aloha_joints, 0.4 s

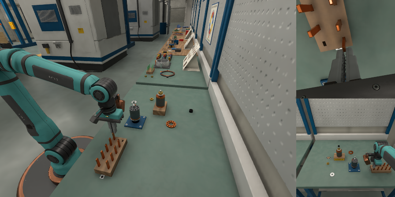R joints -14 -17 124 0 73 -89, 456 96 84, 0 0 -100, -98 -21 0, 4. Camera 829 -254 555, -38 76 -52, 90 43 -3
[-0.239, -0.302, 2.163, 0.000, 1.276, -1.546, 0.03]

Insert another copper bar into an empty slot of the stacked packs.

[-0.249, -0.312, 2.091, 0.000, 1.361, -1.563, 0.00]
